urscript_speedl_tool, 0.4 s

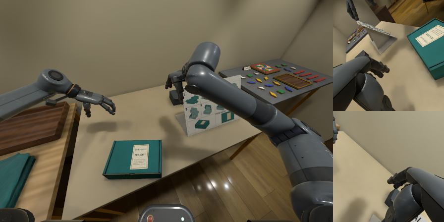R 38 304 419, -3 100 8, -45 -8 89, 96, tips 17 -13 122, 29 106 124, 6 107 125, -18 107 121. L -339 416 399, 0 100 0, -97 0 -23, 96, tips 17 13 122, 29 -106 123, 6 -107 125, -18 -107 121. Base. Head 0 45. Camera 1381, 0 71 71, 100 0 0

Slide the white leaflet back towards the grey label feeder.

halt
